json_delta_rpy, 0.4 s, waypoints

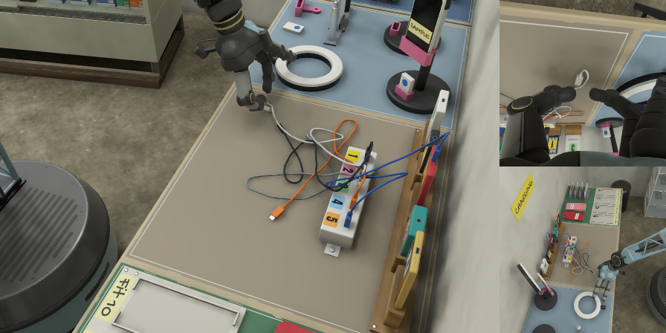R 768 209 33, 38 5 -92, -3 100 5, 21, tips 0 -23 157, 30 125 157, 0 21 160, -30 122 159. Camera 1022 -598 721, -23 64 -73, 94 33 -1

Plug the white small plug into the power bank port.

{"arm": {"position": {"x": -0.5, "y": -2.0, "z": -30.0}, "rotation": {"roll": -0.1, "pitch": 0.0, "yaw": 1.0}, "index": {"index_x": 0.0, "index_y": 0.1, "index_z": 0.2}, "middle": {"middle_x": 0.0, "middle_y": 0.3, "middle_z": 0.0}, "ring": {"ring_x": 0.0, "ring_y": 3.2, "ring_z": -3.2}}}
